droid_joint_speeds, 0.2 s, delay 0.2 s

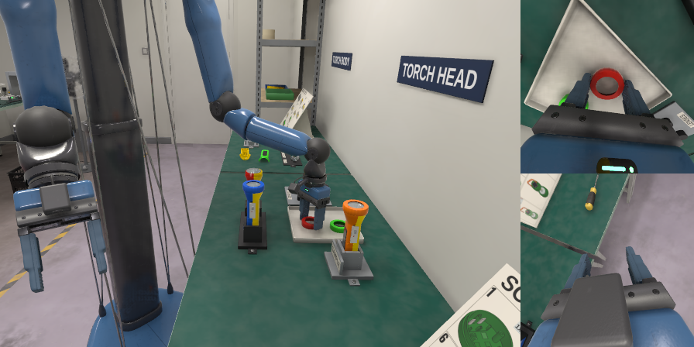R joints 14 -6 113 1 -65 -1, 529 -327 220, 65 -16 -74, -23 -97 0, 66. L joints 18 8 71 0 -79 58, 454 338 21, 0 1 -100, -97 24 0, 57. Torso joints 828. Base. Camera 969 -407 511, -66 66 -36, 70 71 2

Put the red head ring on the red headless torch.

[0.00, 0.00, 0.01, 0.00, 0.00, 0.00, 0.30, 0.00, -0.07, 0.35, 0.00, -0.27, 0.00, 0.42, 0.000, 0.000, 0.000, 0.00]
